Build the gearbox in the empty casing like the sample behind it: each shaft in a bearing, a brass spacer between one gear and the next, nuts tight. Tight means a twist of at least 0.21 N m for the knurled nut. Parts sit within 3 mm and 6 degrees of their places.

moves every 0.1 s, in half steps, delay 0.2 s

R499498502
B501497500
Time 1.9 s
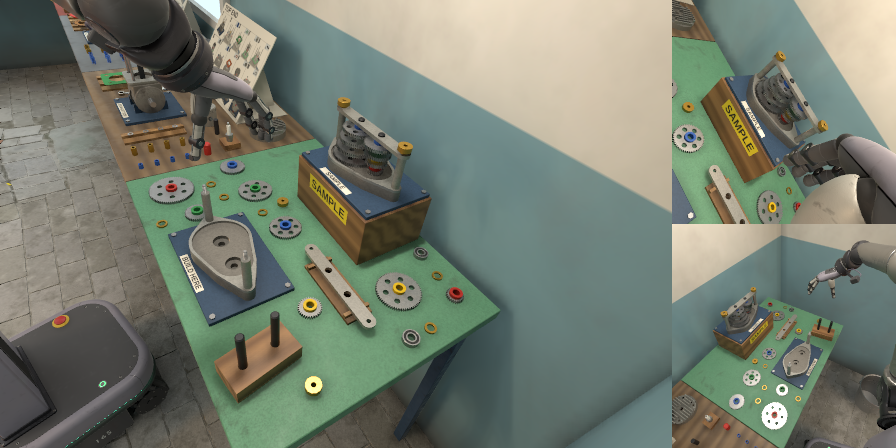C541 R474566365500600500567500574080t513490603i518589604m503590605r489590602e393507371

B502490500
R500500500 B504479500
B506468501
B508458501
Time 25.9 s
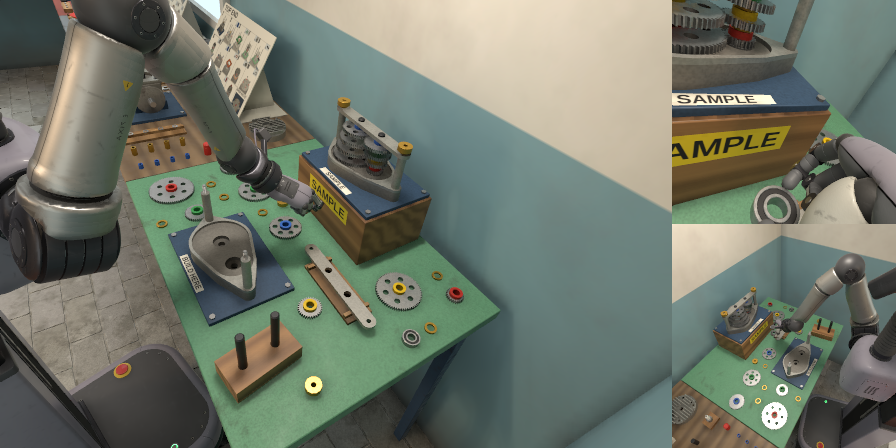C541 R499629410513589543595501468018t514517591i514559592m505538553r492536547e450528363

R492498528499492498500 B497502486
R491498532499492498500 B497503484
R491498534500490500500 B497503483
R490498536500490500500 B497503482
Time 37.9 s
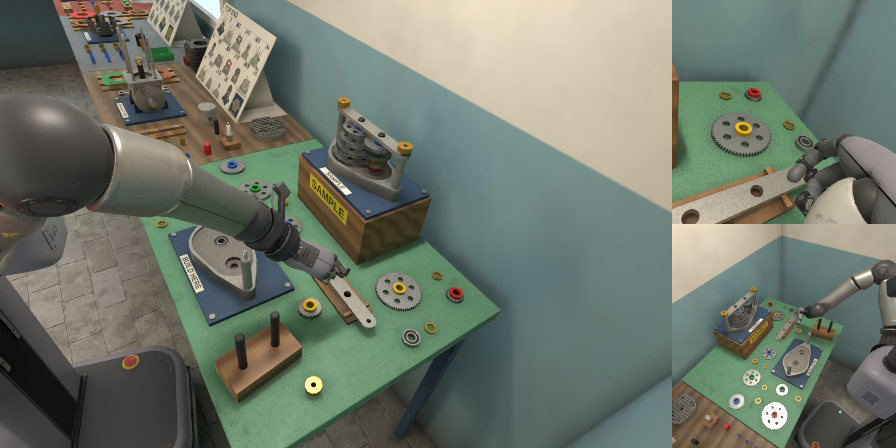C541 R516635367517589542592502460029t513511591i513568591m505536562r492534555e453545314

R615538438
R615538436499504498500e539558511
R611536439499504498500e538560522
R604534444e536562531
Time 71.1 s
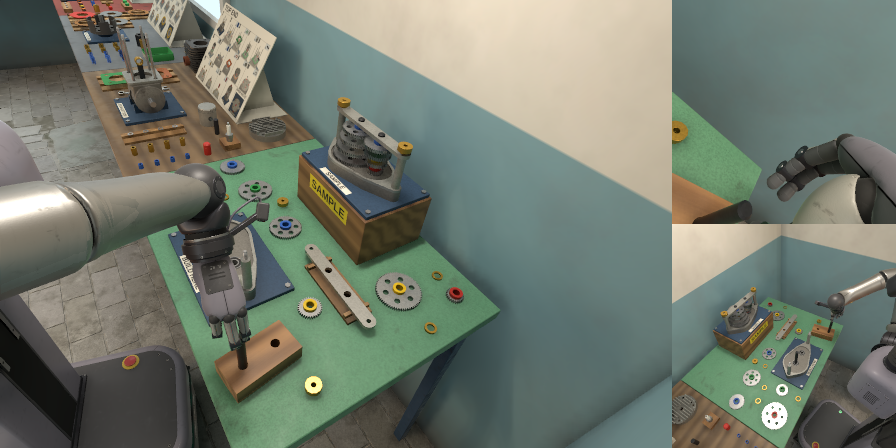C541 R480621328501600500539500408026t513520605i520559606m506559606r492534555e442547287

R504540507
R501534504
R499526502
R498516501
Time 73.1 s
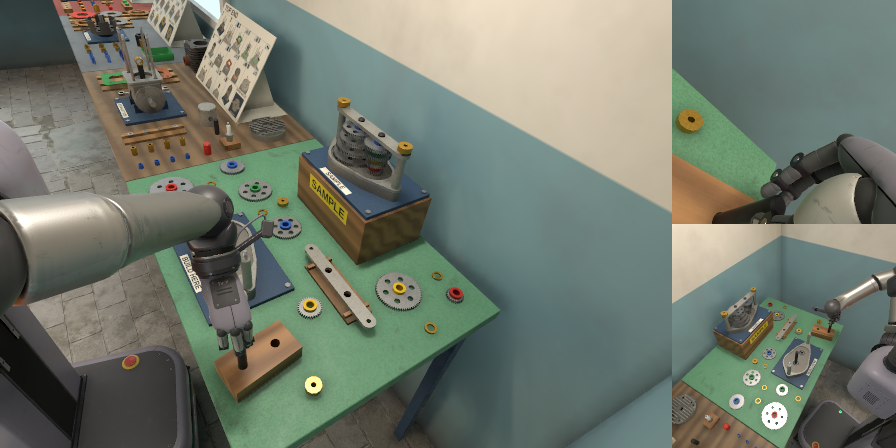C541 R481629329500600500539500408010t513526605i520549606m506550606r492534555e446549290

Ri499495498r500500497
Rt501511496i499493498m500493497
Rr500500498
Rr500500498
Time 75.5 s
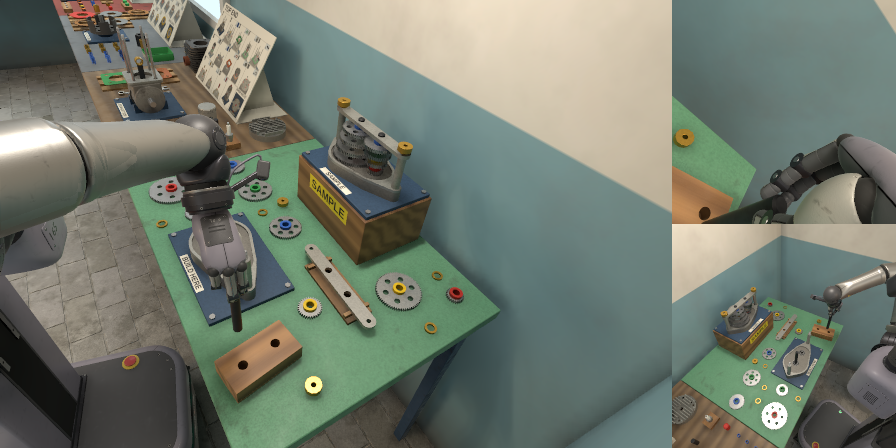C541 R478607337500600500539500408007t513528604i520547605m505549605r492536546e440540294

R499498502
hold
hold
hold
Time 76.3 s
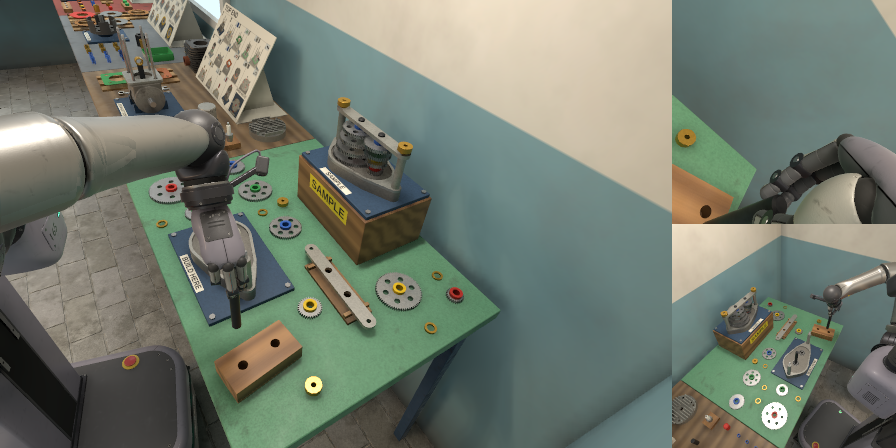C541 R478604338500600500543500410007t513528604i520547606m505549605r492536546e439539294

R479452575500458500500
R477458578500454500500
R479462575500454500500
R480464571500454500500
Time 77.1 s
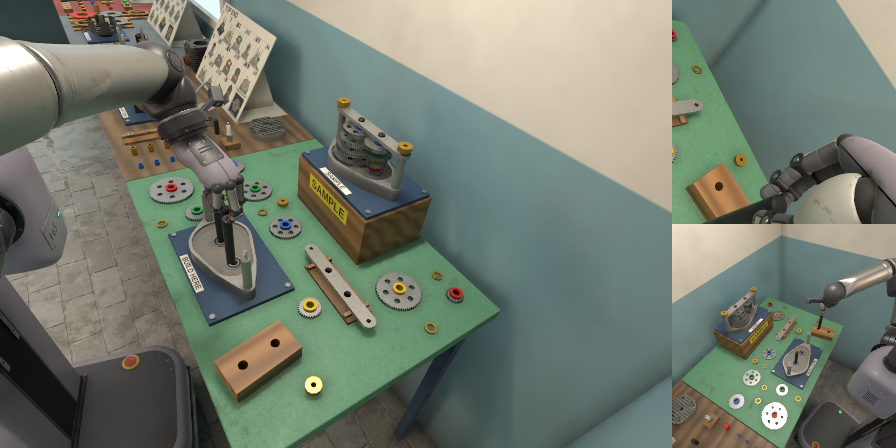C541 R472591361501600500581499442007t513528604i520547606m505549605r492536546e436533302

R480482571499454498500
R480492573500454500500
R481510570500454500500
R482530564502454499500
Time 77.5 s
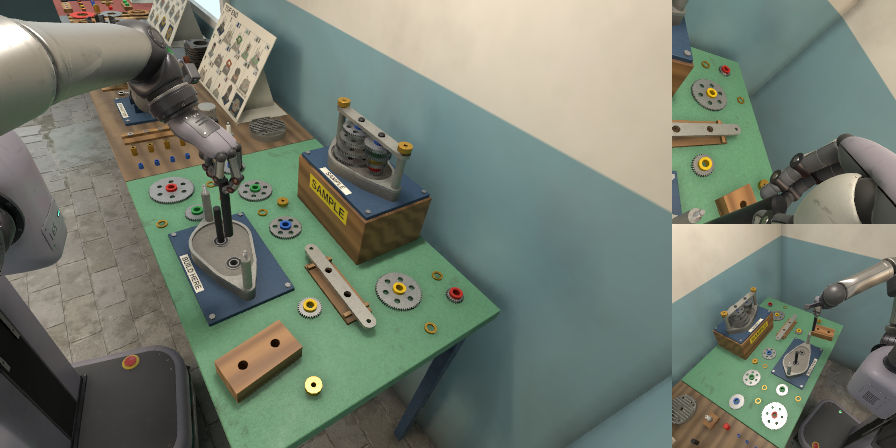C541 R469587373502600500594498466007t513528604i520547606m505549605r492536546e437532307

R484552553502454499500
R487568539502454499500
R491578526500458500500
R494582514500462500500
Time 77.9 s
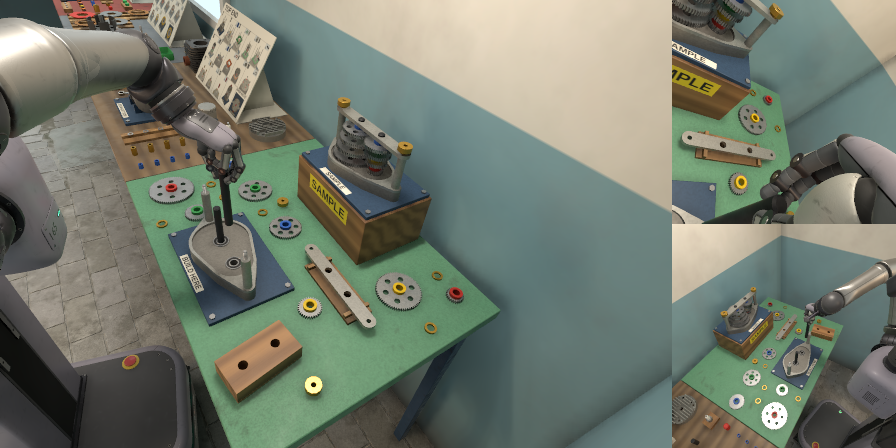C541 R466595382502600501600498492007t513528604i520547606m505549605r492536546e440534310

R498572507500470500500
R499556502502476499500
R498532501t500511497
hold
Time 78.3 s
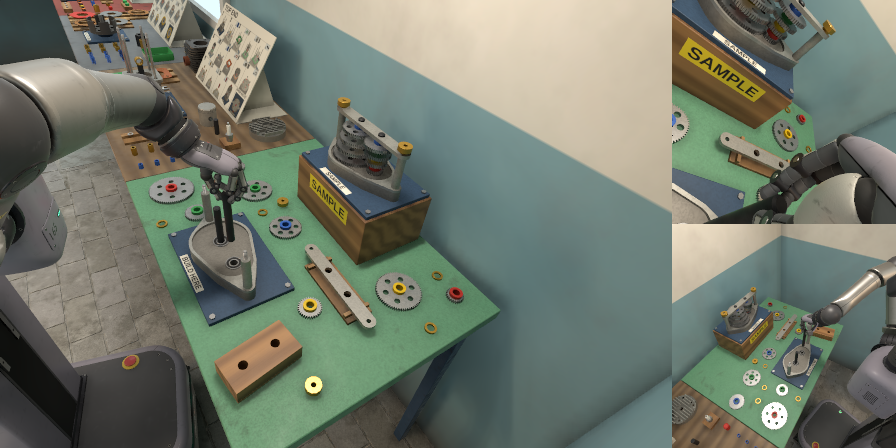C541 R466608384502600501599498511007t513528604i520547606m505549605r492536546e445538310

hold
hold
R499516502498500501500
R499532502
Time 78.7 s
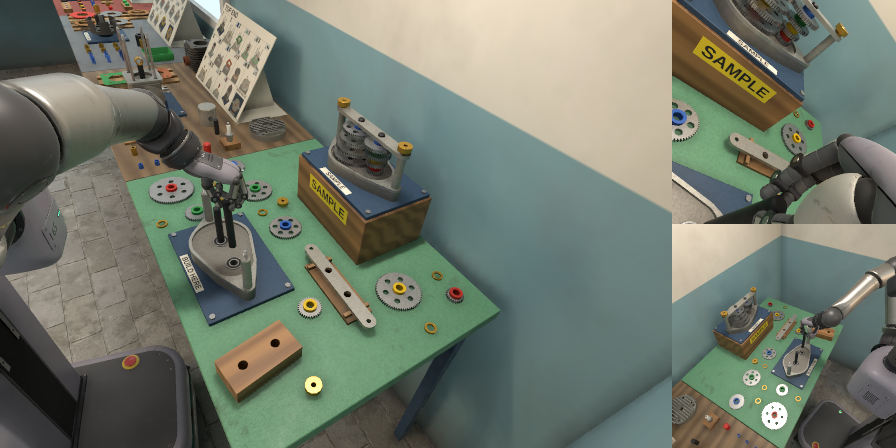C541 R466610384502600502599498514007t513528604i520547605m505549605r492536546e446538309

R498546501
R498548501499500502500
R498542501
R498534501
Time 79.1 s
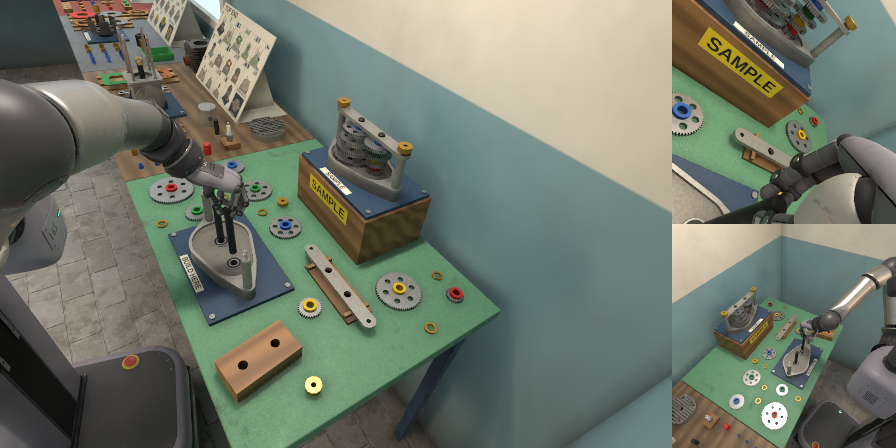C541 R466616384501600501599498514007t513528604i520547605m505549605r492536546e448539312

R499526502
R498520501
R498512501
R498506501
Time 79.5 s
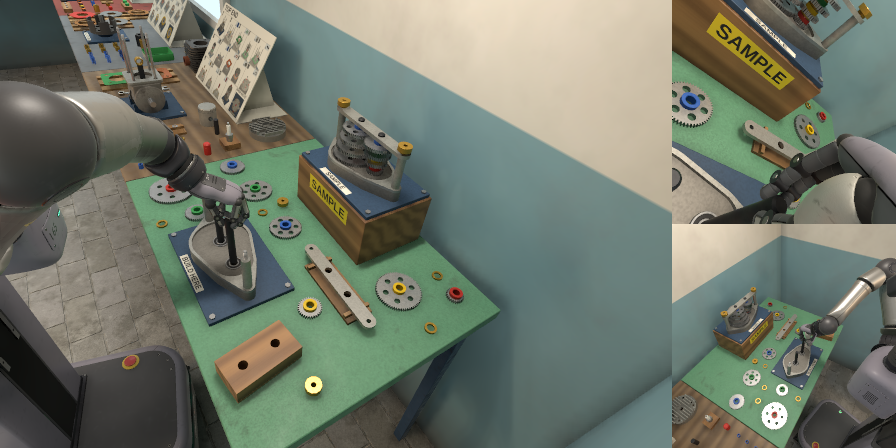C541 R465621384501600501599499514007t513528604i520547605m505549605r492536546e450541314

hold
hold
hold
R501506502
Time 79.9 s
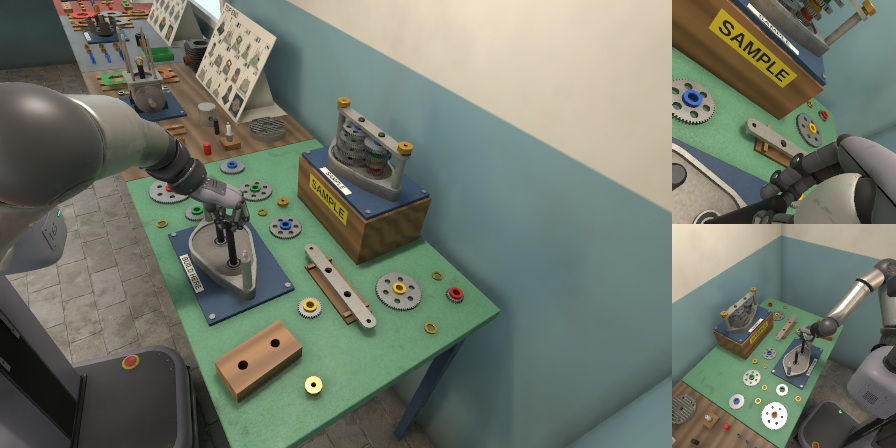C541 R465622384501600501599499514007t513528604i520547605m505549605r492536546e450541315

R501514502
R499522502
R498522501e513512509
hold
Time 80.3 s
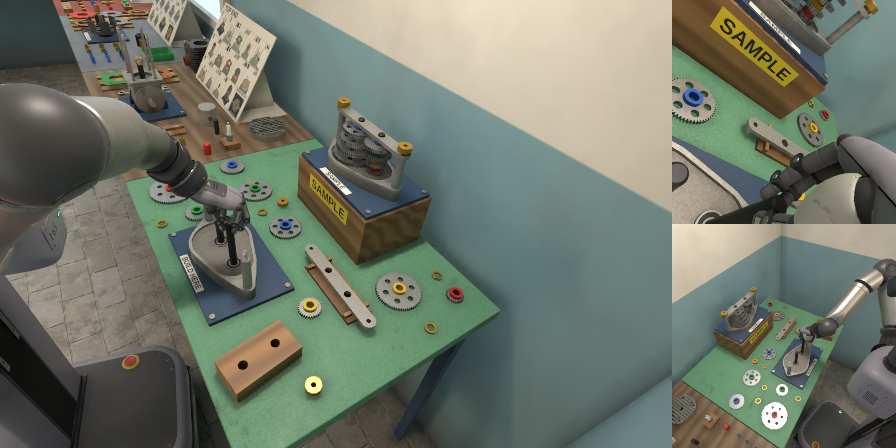C541 R466625384501600501599499514007t513528604i520547605m505549605r492536546e451542316

R498506501
hold
hold
hold
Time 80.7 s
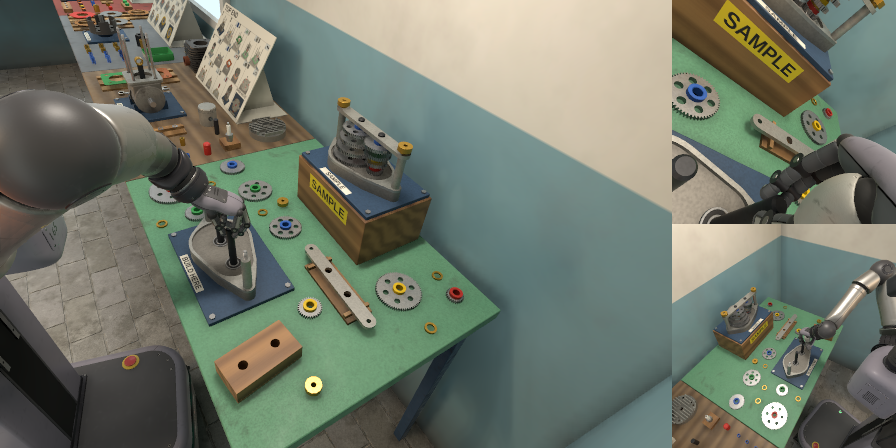C541 R465627384501600501599499514007t513528604i520547605m505549605r492536546e452543317

Rt500509497i499496498m500496498
Rt500503499i500498499m500499499
Rt500499500i500501500m500501500
Rt500498500i500502500m500502500
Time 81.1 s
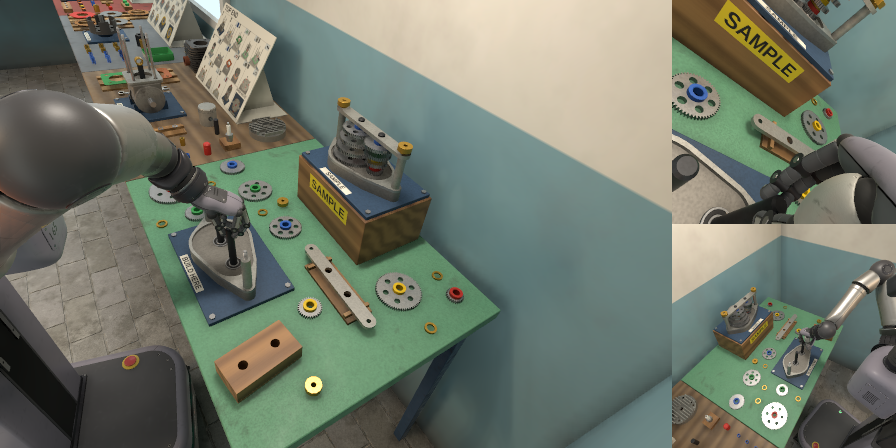C541 R465627384501600501599499514008t512528604i520547605m505549605r492536546e452543317

Rt500497500i500504500m500503500
Rt500496500i500505500m500504500
R500500500t500492500i500510500m500508500r500499504
Rt500495500m500506500r500498506
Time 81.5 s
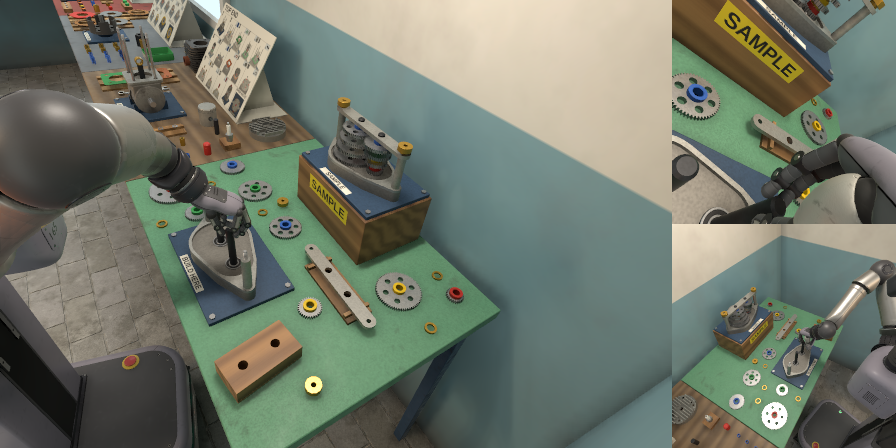C541 R465626384501600501599499514014t512525605i520551605m505553605r492536546e452543317

Rr500498507
Ri500502500
Rr500500503
Rr500500502
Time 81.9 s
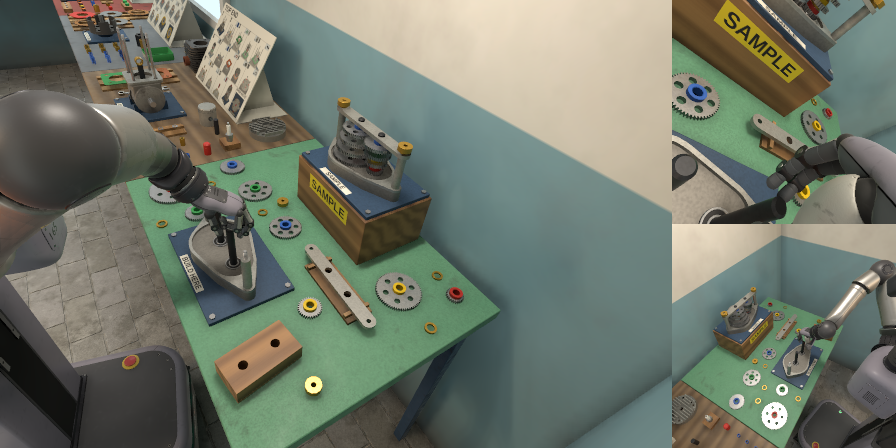C541 R466627384501600501599499514026t512520605i520559605m505558605r492534553e452543317

hold
hold
hold
hold
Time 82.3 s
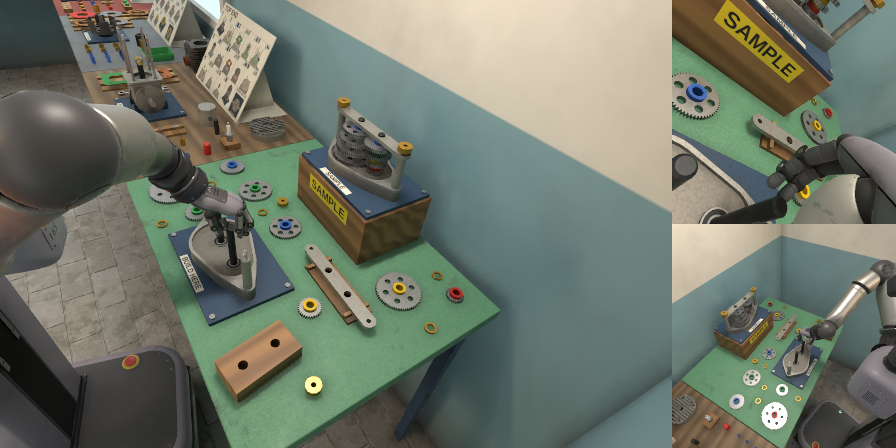C541 R466627384501600501599499514026t512520605i520559605m505559605r492534555e452543317

R499484502
R499468502
R498446501
R498438501
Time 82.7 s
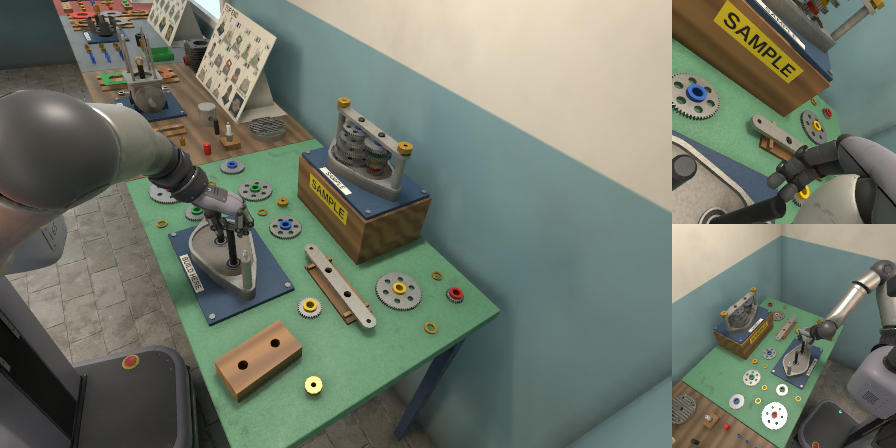C541 R466625384501600501599499514026t512520605i520559605m505559605r492534555e452542316

R498440501
R499452502
R499470502
hold
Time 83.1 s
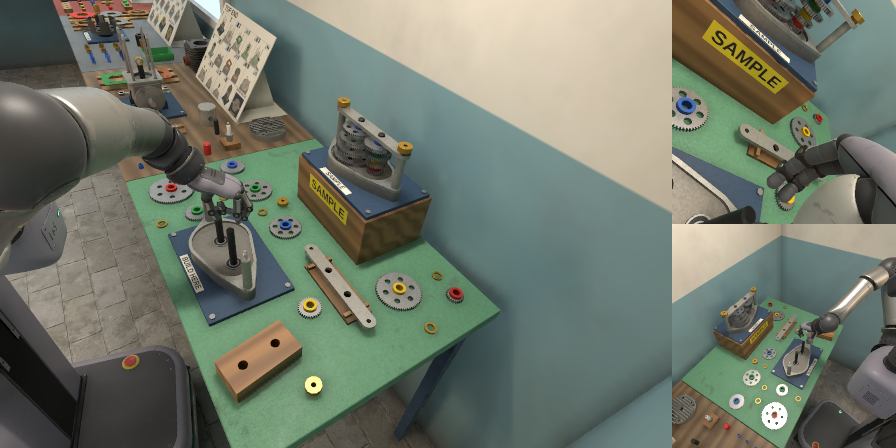C541 R465615384501600501599499514026t512520605i520559605m505559605r492534555e448540312

hold
hold
hold
B503499505
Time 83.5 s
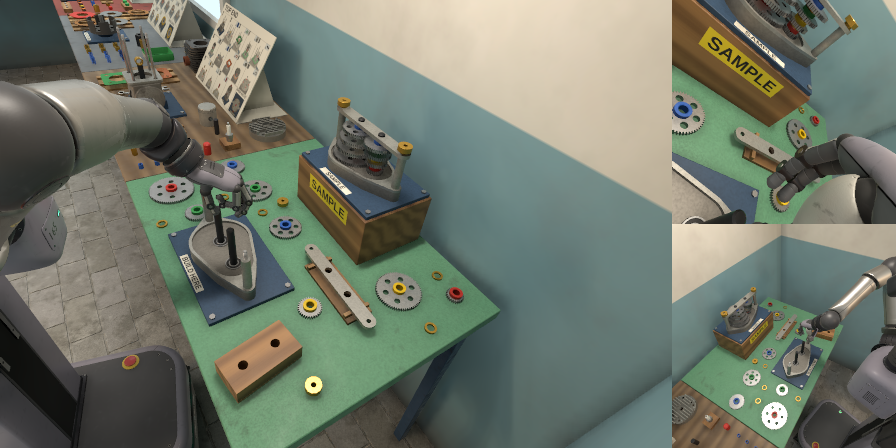C541 R465613384501600501599499514026t512520605i520559605m505559605r492534555e447539311

B511497518
B521495536
B531493552
B536492560
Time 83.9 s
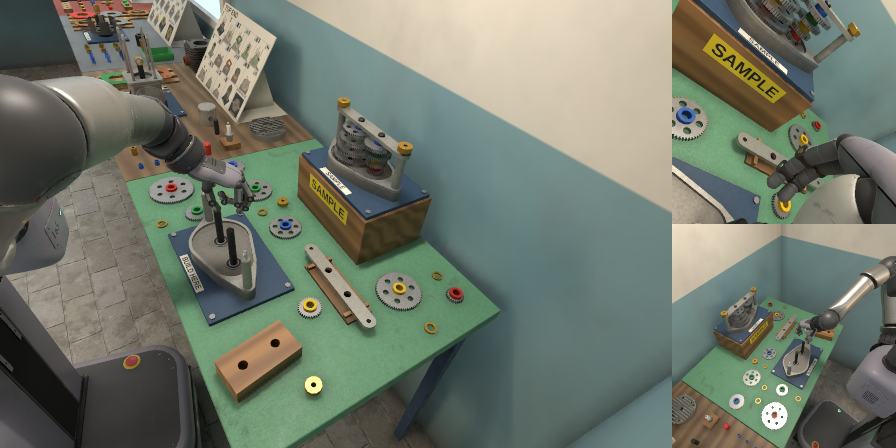C541 R467613389501600501598499519026t512520605i520559605m505559605r492534555e454539315

B536492560
B530493552
B521495537
B510498518
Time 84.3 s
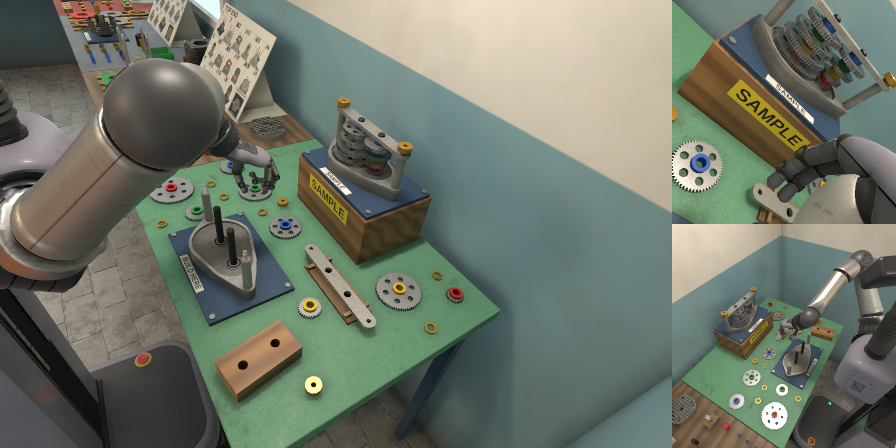C541 R477614407500600501594500535026t512520605i520559605m505559605r492534555e474539332

hold
hold
hold
hold
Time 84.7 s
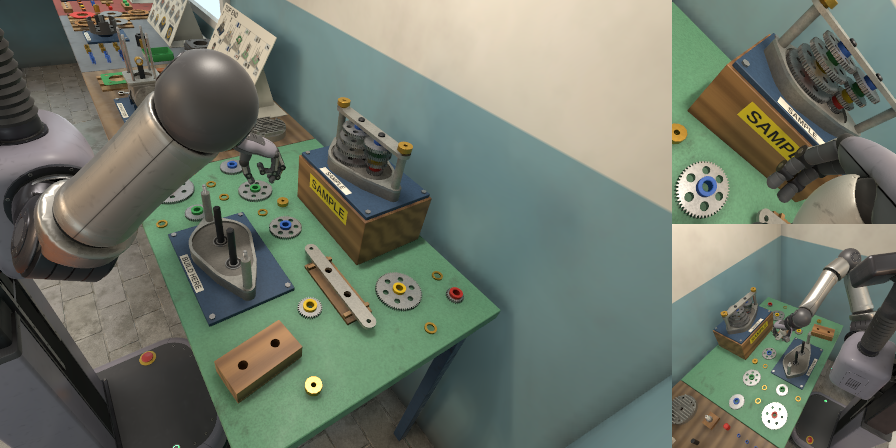C541 R476613411501600501592499538026t512520605i520559605m505559605r492534555e477539335

hold
hold
hold
R519500494502502499500
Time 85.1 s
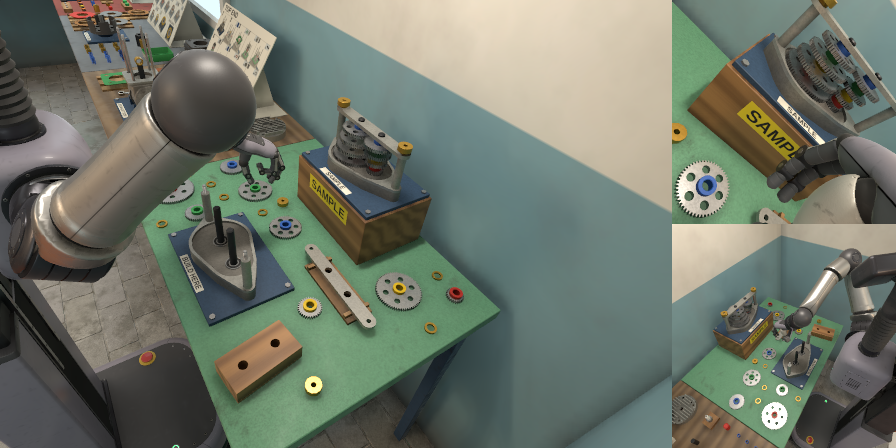C541 R477613411500600501592499538026t512520605i520559605m505559605r492534555e477539335

R543502485504506499500
R575502473506510500500
R600504464508516500500
R615504459511518501500
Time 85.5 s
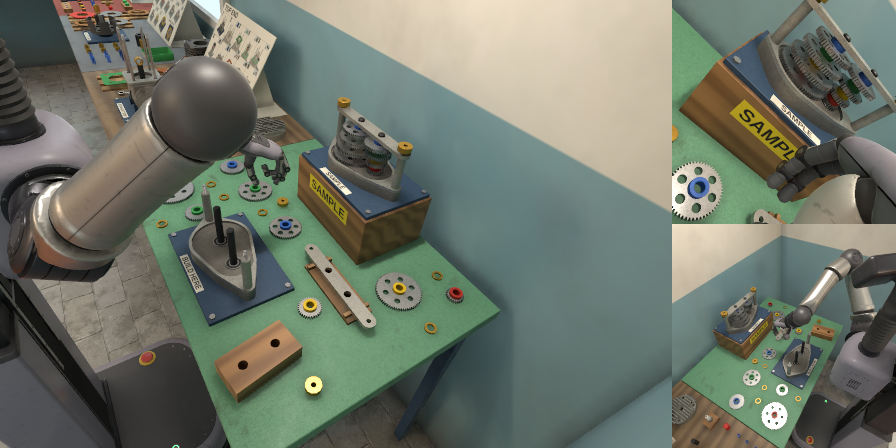C541 R485614408500600503594498535026t512520605i520559605m505559605r492534555e479541331

R621506457511522501500
R623504457513524500500
R624504454512526498500
R624504454514526498500
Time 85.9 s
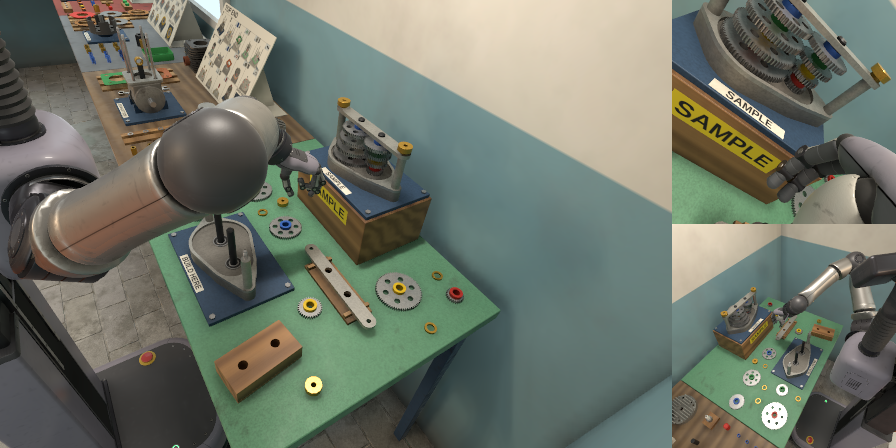C541 R503615402500600509597498524026t512520605i520559605m505559605r492534555e482548320

R624506454514526498500
R623506457516528499500
R623504457516528499500
R623504457516530499500
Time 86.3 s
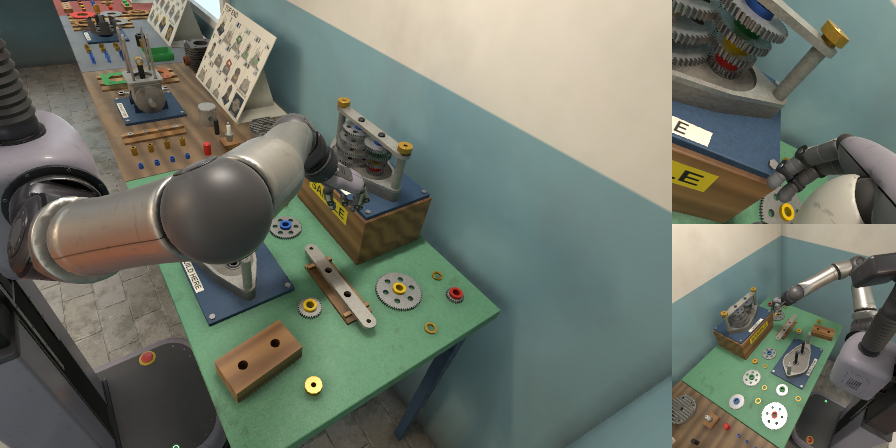C541 R524616395502598517600496509026t512520605i520559605m505559605r492534555e484554313

R622504455516530497500e514532492
R622504455516530497500e516532499
R622504455516528497500
R623508457516528499500
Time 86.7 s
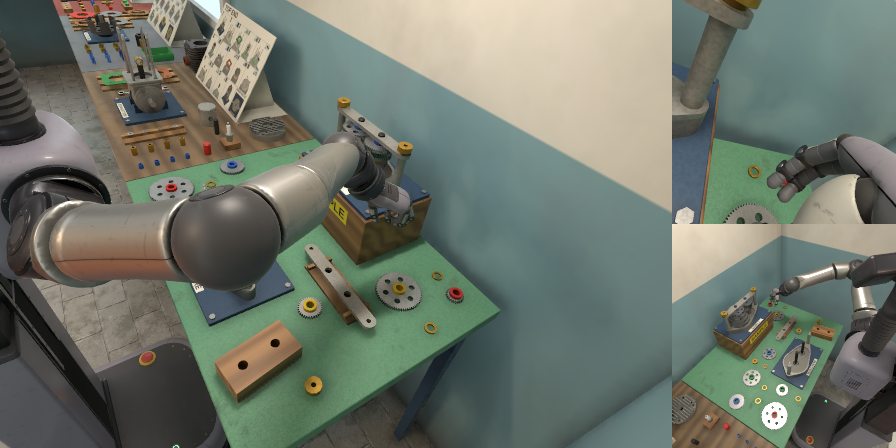C541 R546616387506596526600496491026t512520605i520559605m505559605r492534555e487559311

R621514457516528499500
R617530459515528500500
R607550461514526498500
R591576469514524498500
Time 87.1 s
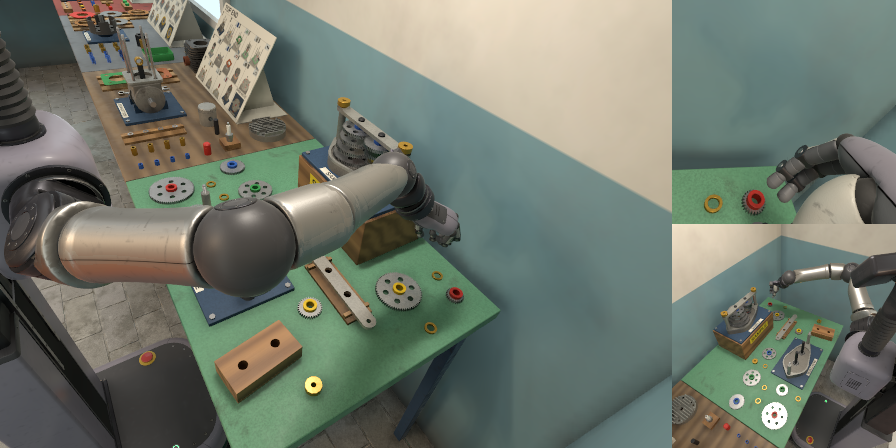C541 R567619380511594534597498475026t512520605i520559605m505559605r492534555e490564315

R570596477514522498500
R545608484512520498500
R525610493510518499500
R510594497508514500500
